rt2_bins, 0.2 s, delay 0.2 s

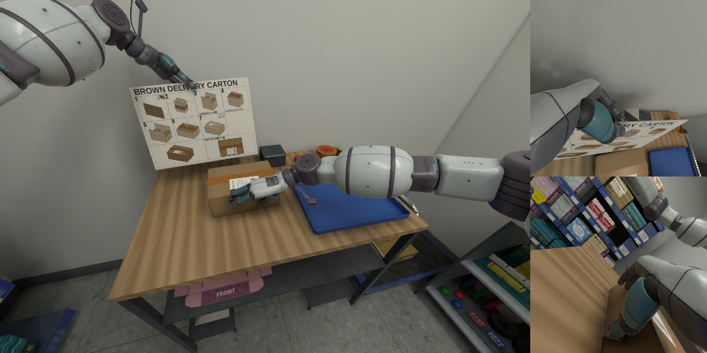R 670 32 61, 19 51 -84, -29 84 45, 92, tips 22 2 153, 30 114 155, 6 114 154. L 961 227 397, -18 -79 -59, -85 -18 50, 0, tips 21 -46 153, 32 -62 154, 7 -67 154. Base. Camera 225 -5 537, 79 -4 -61, -6 -100 0

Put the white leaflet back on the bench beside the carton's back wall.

0 141 133 128 128 127 127 58 128 128 128 128 128 128 128 128 128 128 128 128 128 128 128 255 128 128 128 128 128 128 128 128 128 128 128 128
